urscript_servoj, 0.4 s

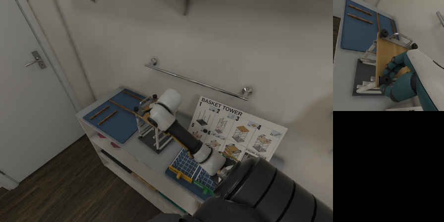R joints 6 31 121 17 -90 30, 445 -364 255, 1 1 -100, 95 -30 1, 18, tips 15 31 124, 24 64 125, 6 62 124, -9 40 57, -21 40 52. Torso joints 459. Base. Head -43 43. Camera 50 -62 786, 54 -50 -68, -68 -73 0
servoj([0.1077, 0.5487, 2.1067, 0.3004, -1.5651, 0.5222])
rq_move(208)
set_thumb([0.015, 0.031, 0.124])
set_index([0.024, 0.064, 0.125])
set_middle([0.006, 0.062, 0.124])
set_ring([-0.009, 0.040, 0.057])
set_little([-0.021, 0.040, 0.052])
set_torso([0.459])
set_base([0.000, 0.000, 0.0000])
set_head([-0.7510, 0.7500])

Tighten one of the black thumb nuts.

servoj([0.1620, 0.4153, 2.0760, 0.0902, -1.6632, 0.5805])
rq_move(248)
set_thumb([0.017, 0.044, 0.120])
set_index([0.023, 0.058, 0.123])
set_middle([0.006, 0.058, 0.123])
set_ring([-0.010, 0.041, 0.056])
set_little([-0.021, 0.041, 0.051])
set_base([0.000, 0.000, 0.0001])
set_head([-0.7492, 0.7476])
